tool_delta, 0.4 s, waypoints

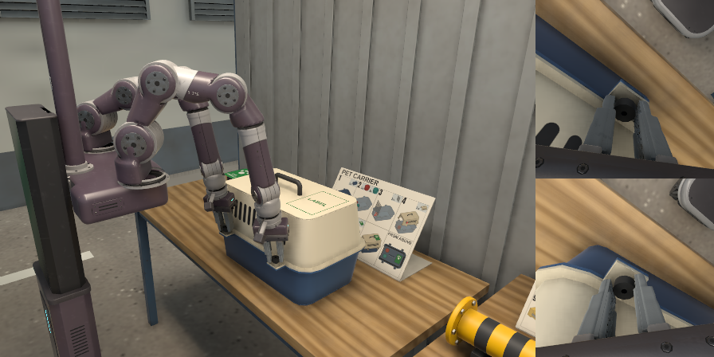R 20 613 1046, 12 98 15, -98 10 15, 24. L -145 613 1247, 15 98 13, -91 9 40, 25. Base. Camera 780, 0 33 94, 100 0 0

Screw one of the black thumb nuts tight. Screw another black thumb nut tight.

R498499501501498600491 L500499501499499601491 B500500500
